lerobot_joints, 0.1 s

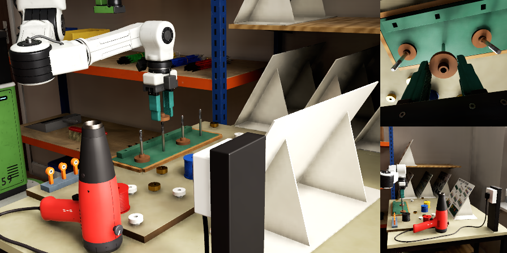R joints 47 81 -89 135 84 -97 88, 722 82 138, 1 0 -100, 1 100 0, 43. Torso joints 363. Base. Camera 1597 -909 484, -59 76 -28, 79 61 -3
{"j1.pos": 46.9, "j2.pos": 80.5, "j3.pos": -89.1, "j4.pos": 135.4, "j5.pos": 83.7, "j6.pos": -97.2, "j7.pos": 88.4, "grip.pos": 46, "t1.pos": 363.1, "forward.pos": 0.0, "left.pos": 0.0, "turn_left.pos": 0.0}

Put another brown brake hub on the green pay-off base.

{"j1.pos": 46.9, "j2.pos": 80.1, "j3.pos": -89.8, "j4.pos": 135.3, "j5.pos": 82.8, "j6.pos": -97.0, "j7.pos": 88.2, "grip.pos": 36, "t1.pos": 363.1, "forward.pos": 0.3, "left.pos": 0.0, "turn_left.pos": 0.0}
